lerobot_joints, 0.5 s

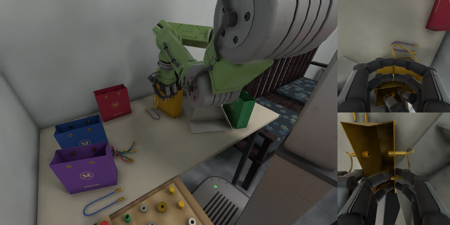R joints -24 -5 61 37 132 142 -121, 417 -17 140, -31 0 -95, 1 -100 0, 0, tips 19 -5 145, 18 8 146, -18 8 146, -18 -5 145. L joints -25 -31 55 78 138 114 -13, 416 63 126, 17 0 -98, 98 0 17, 0, tips 18 8 131, 18 -5 131, -18 -8 131, -18 9 131. Torso joints 823. Base. Camera -81 477 509, 60 -54 -59, -67 -74 -2
{"right_j1.pos": -23.6, "right_j2.pos": -5.1, "right_j3.pos": 61.5, "right_j4.pos": 36.9, "right_j5.pos": 132.1, "right_j6.pos": 141.8, "right_j7.pos": -120.7, "right_grip.pos": 0, "right_thumb_x.pos": 18.6, "right_thumb_y.pos": -4.9, "right_thumb_z.pos": 145.3, "right_index_x.pos": 18.4, "right_index_y.pos": 8.2, "right_index_z.pos": 146.3, "right_middle_x.pos": -18.4, "right_middle_y.pos": 8.0, "right_middle_z.pos": 146.2, "right_ring_x.pos": -18.4, "right_ring_y.pos": -4.9, "right_ring_z.pos": 145.3, "left_j1.pos": -24.9, "left_j2.pos": -31.1, "left_j3.pos": 55.4, "left_j4.pos": 77.7, "left_j5.pos": 138.1, "left_j6.pos": 113.7, "left_j7.pos": -13.0, "left_grip.pos": 0, "left_thumb_x.pos": 18.3, "left_thumb_y.pos": 7.7, "left_thumb_z.pos": 131.0, "left_index_x.pos": 18.4, "left_index_y.pos": -4.9, "left_index_z.pos": 131.4, "left_middle_x.pos": -18.4, "left_middle_y.pos": -8.3, "left_middle_z.pos": 130.5, "left_ring_x.pos": -18.4, "left_ring_y.pos": 9.3, "left_ring_z.pos": 130.6, "t1.pos": 822.8, "forward.pos": 0.0, "left.pos": 0.0, "turn_left.pos": 0.0}

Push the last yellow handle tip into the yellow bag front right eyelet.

{"right_j1.pos": -23.6, "right_j2.pos": -5.2, "right_j3.pos": 61.5, "right_j4.pos": 37.0, "right_j5.pos": 132.1, "right_j6.pos": 141.8, "right_j7.pos": -120.7, "right_grip.pos": 6, "right_thumb_x.pos": 18.6, "right_thumb_y.pos": -11.7, "right_thumb_z.pos": 145.6, "right_index_x.pos": 18.4, "right_index_y.pos": 15.0, "right_index_z.pos": 146.5, "right_middle_x.pos": -18.4, "right_middle_y.pos": 14.4, "right_middle_z.pos": 146.5, "right_ring_x.pos": -18.4, "right_ring_y.pos": -12.3, "right_ring_z.pos": 145.8, "left_j1.pos": -25.0, "left_j2.pos": -31.0, "left_j3.pos": 55.3, "left_j4.pos": 77.6, "left_j5.pos": 138.1, "left_j6.pos": 113.7, "left_j7.pos": -12.9, "left_grip.pos": 15, "left_thumb_x.pos": 18.3, "left_thumb_y.pos": 17.9, "left_thumb_z.pos": 131.1, "left_index_x.pos": 18.4, "left_index_y.pos": -18.3, "left_index_z.pos": 130.2, "left_middle_x.pos": -18.4, "left_middle_y.pos": -18.1, "left_middle_z.pos": 130.6, "left_ring_x.pos": -18.4, "left_ring_y.pos": 18.0, "left_ring_z.pos": 130.7, "t1.pos": 822.8, "forward.pos": 0.0, "left.pos": 0.0, "turn_left.pos": 0.0}
